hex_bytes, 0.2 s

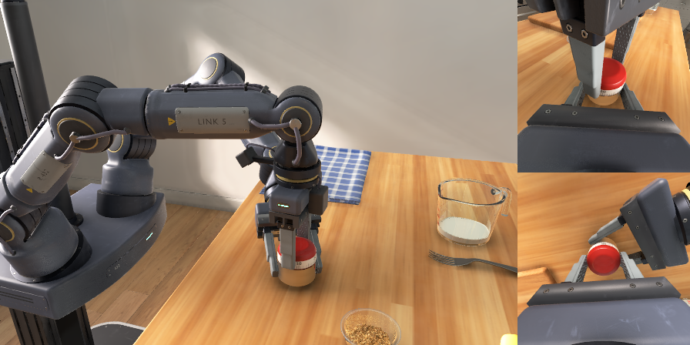R 50 389 581, 0 100 0, 41 0 91, 61. L 51 426 585, 10 42 -90, -99 -1 -11, 61. Camera 1366, -1 40 92, 100 3 0

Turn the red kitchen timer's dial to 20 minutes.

8047FD8007FA7F97FA4D1800800800800800800904
